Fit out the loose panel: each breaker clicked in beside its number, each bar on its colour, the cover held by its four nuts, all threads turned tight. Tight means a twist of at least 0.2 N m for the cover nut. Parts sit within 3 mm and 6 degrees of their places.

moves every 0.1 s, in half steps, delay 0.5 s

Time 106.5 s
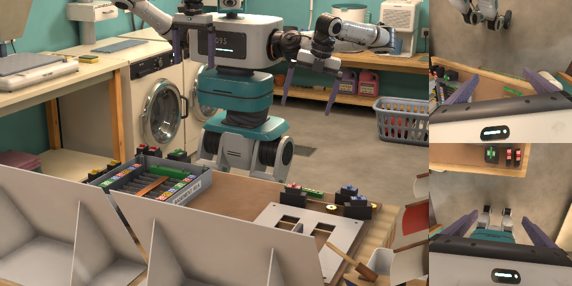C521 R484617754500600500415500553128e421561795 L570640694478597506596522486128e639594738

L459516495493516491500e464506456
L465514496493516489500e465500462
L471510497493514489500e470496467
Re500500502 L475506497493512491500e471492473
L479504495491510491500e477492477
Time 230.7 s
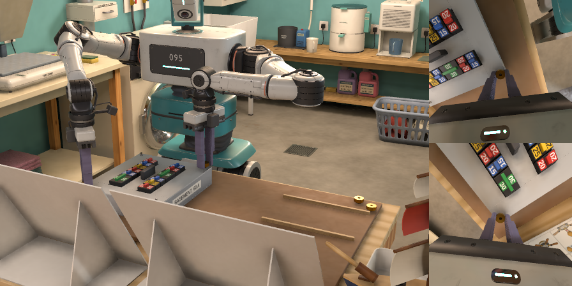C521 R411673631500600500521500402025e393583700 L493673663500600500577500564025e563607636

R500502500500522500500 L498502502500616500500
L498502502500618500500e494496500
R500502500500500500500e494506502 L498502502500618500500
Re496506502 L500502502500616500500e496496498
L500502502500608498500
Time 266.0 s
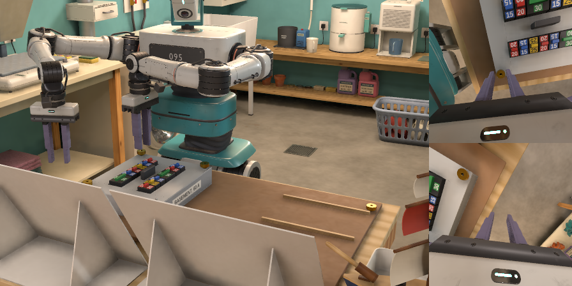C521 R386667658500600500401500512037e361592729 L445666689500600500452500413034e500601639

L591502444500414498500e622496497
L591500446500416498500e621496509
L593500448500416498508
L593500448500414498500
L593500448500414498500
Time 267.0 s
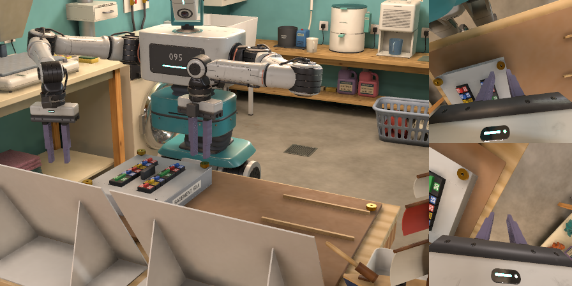C521 R386667658500600500401500512037e361592729 L492664659499600500586501450034e561599635

L598500458498416498500
L598500460498414498500
L598500462500414498500
L598500462500416498500
Re500500500 L598500464500416498500e528512566
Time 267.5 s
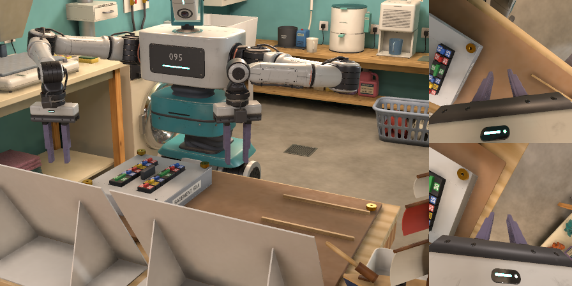C521 R386667658500600500401500512037e361592729 L519664646500600501596500529042e591603654

L600500466500416498500
L600500466498416500500
L602500468498416498500
L602502470500416498500e508506536
L602504472500416498500e506508526
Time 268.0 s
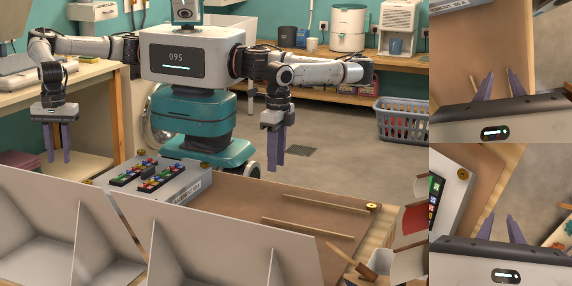C521 R386667658500600500401500512037e361592729 L546664635500600500543500590042e606604676

L601516474500414498500e505500524
L603536474500414498500e503500518
L603558474500418498500e503500514
L601574476498420498500e500502504
L583568481498432498500e500500498
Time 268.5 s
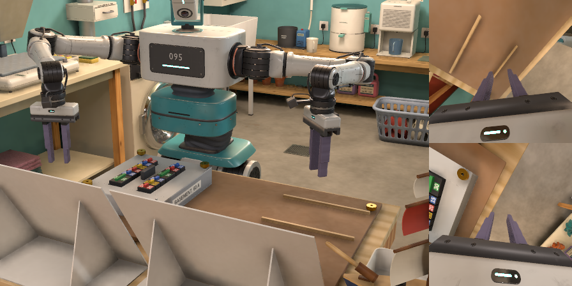C521 R386667658500600500401500512037e361592729 L574664626499600501464499593042e611607690

L557548488498454498500e498504494
L532528492498474498500e500502496
L510512495
hold
hold
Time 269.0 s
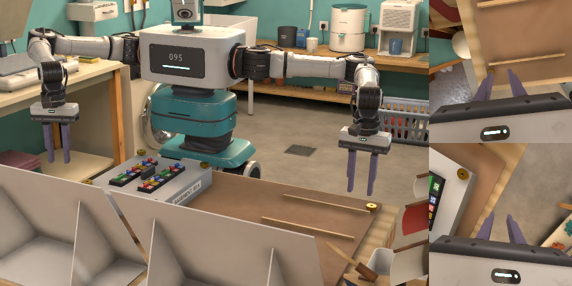C521 R386667658500600500401500512037e361592729 L602678620499600501408499539042e612607694

hold
hold
hold
L498500498
hold
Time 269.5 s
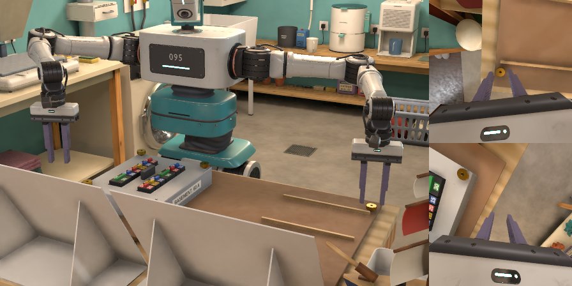C521 R386667658500600500401500512037e361592729 L608683619500600500403500523042e611607693

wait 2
L500518500
L500534500500500500460
L502526500500500500460
L500508500500500500460
L500500500500500500469
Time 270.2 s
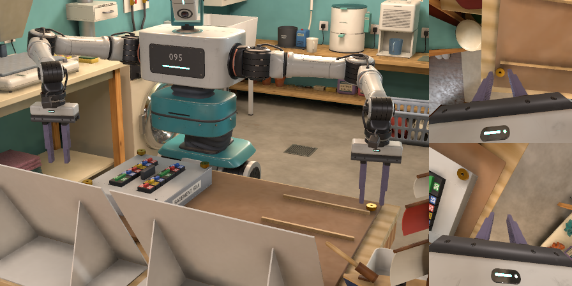C521 R386667658500600500401500512037e361592729 L608683618500600500403500523042e611607693

hold
hold
R502500502500498500500 L500496500
R519500511500490500500 L500482500
R539500522500480500500 L498462500
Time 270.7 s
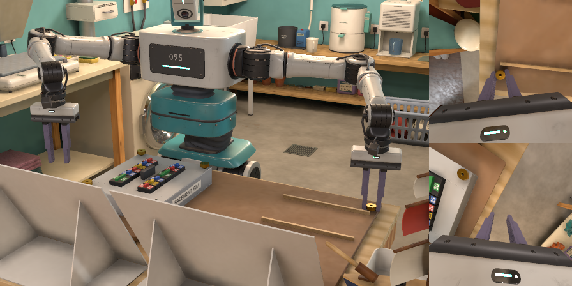C521 R386667658500600500401500512037e361592729 L608688618500600500403500523026e611607692

R568500538500464500500 L484434499500494500500
R595500552500450498500 L462416496502486500500e500500498
R606500560500444498500 L428428494502474500500e495504480
R608500562502442500500 L397452488502464500500e492504466
R610500559502442500500 L381478487500460500500
R608502560502444500500 L375496488500458500500
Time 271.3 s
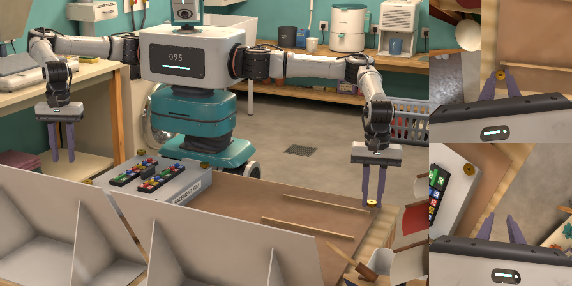C521 R390667661499600500400499504037e361592730 L608684618500600500403500523026e611607693

R608502560502444498500 L375500488500458502500
R602504558502446498500e537492452 L375500488500456502500
R579506545500458498500 L375500488500456502500
R552508529500472498500 L375500488500456502500
R525506514502486498500 L375500488500456502500
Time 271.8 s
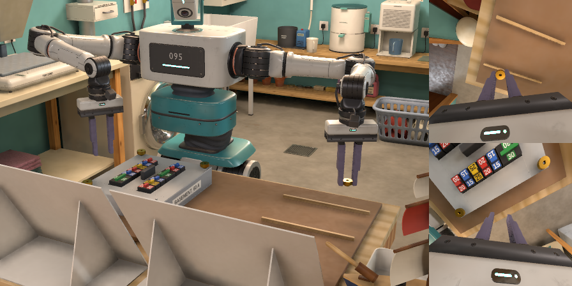C521 R418667676499600500411499454037e363590726 L586668616501600500400501497026e610607687

R508502504 L377500488500456500500
L377500488500456500500
L377500488498456502500e425488426
L375500488498456502500
L377498488500458500500
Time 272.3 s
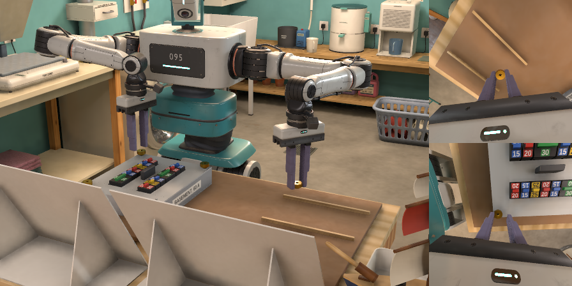C521 R442668690499600499439499421037e372588715 L551668613500600500409500458026e602604668

L377500488500458500500
L377500488498456502500
L375500488498456502500
L375500488498458500500
L377500488498458500500
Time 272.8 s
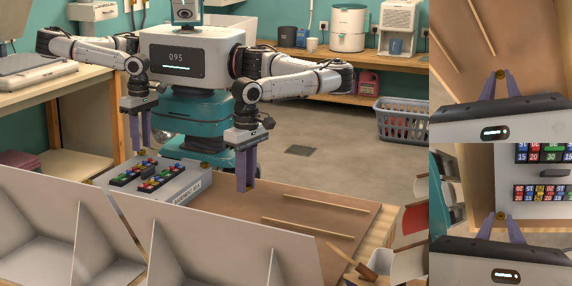C521 R443668690500600500440500420037e373589714 L517668609500600500434500425026e582602646

L385500487498460502500
L411500489498468502500
L441498494498478502500
L472498496
hold
